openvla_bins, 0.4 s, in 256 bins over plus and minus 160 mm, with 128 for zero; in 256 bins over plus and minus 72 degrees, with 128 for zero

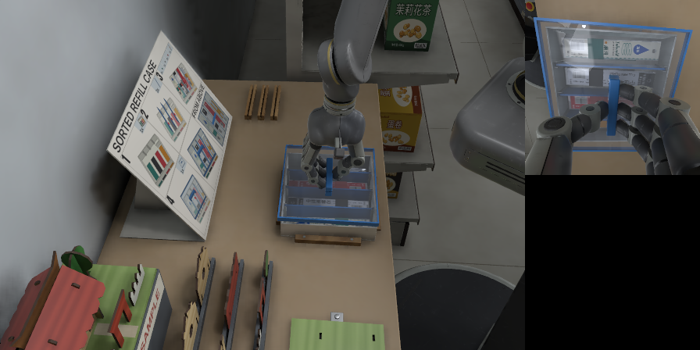R 145 -9 1118, 0 69 72, -99 -8 7, 8, tips 0 -16 175, 30 15 178, 0 15 178, -30 15 178. Base. Camera 894, -4 -70 -71

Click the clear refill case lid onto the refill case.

130 138 139 128 127 128 0 128 128 128 128 128 128 128 128 128 128 128 128 128 128 128
